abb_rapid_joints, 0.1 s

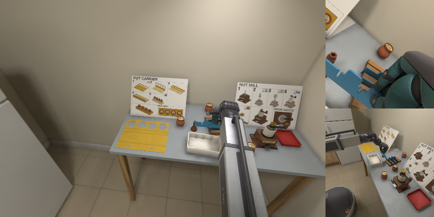R joints 8 95 121 3 -55 -7, 764 -72 938, 5 -3 -100, 100 -3 5, 0, tips 15 41 122, 23 55 121, 6 54 123, -8 28 65, -17 30 57. Torso joints 584. Camera 40 179 1577, 79 7 -61, 9 -100 0
MoveAbsJ [7.7,94.7,121.1,3.4,-55.1,-7.4], vmax, fine, tool0;
g_MoveTo 0.0;
Set_thumb [14.9,40.9,122.3];
Set_index [22.9,54.9,121.2];
Set_middle [5.9,53.8,123.0];
Set_ring [-7.9,28.1,64.7];
Set_little [-16.9,30.5,56.7];
Set_torso [584.3];

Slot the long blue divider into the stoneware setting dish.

MoveAbsJ [5.8,94.9,66.7,-0.1,-54.9,-2.6], vmax, fine, tool0;
Set_thumb [16.2,54.0,117.2];
Set_index [22.0,49.8,120.2];
Set_middle [5.5,46.8,119.9];
Set_ring [-8.2,28.3,64.0];
Set_little [-16.4,30.5,57.4];
